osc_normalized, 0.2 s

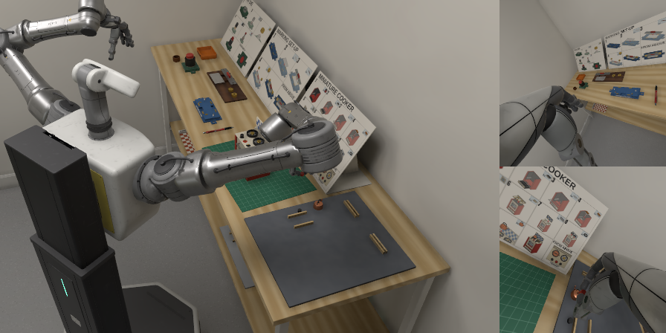R 525 -378 139, 1 0 -100, 73 -68 1, 0, tips 18 39 123, 19 63 123, 7 48 70, -11 46 62. L 465 379 379, 0 0 -100, -95 -32 0, 104, tips 9 10 133, 25 -112 135, 6 -113 135, -11 -113 131. Base. Camera -575 -926 1148, 64 44 -63, 59 -81 3

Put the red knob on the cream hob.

[-0.031, 0.318, 0.094, -0.011, 0.000, 0.061, 1.00, 0.000, 0.000, 0.000, 0.000, 0.000, 0.000, 0.000, 0.000, 0.000, 0.000, 0.000, 0.000, 0.001, 0.002, -0.001, 0.000, 0.000, 0.000, -1.00, 0.000, 0.000, 0.000, 0.000, 0.000, 0.000, 0.000, 0.000, 0.000, 0.000, 0.000, 0.000, 0.000, 0.000, 0.000]
